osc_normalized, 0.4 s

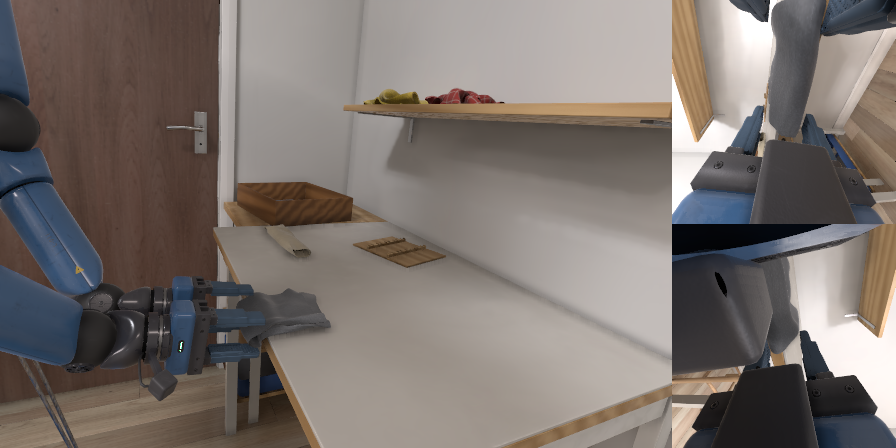R 450 -60 5, 99 0 -14, 14 0 99, 45. L 460 54 -5, 99 0 -14, -14 1 -99, 56. Base. Camera 307 -596 336, 44 86 -25, 90 -43 8

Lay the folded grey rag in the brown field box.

[-0.023, -0.002, 0.043, 0.001, 0.003, -0.002, 0.37, 0.000, 0.000, 0.000, 0.000, 0.000, 0.000, -0.20, 0.000, 0.000, 0.000]
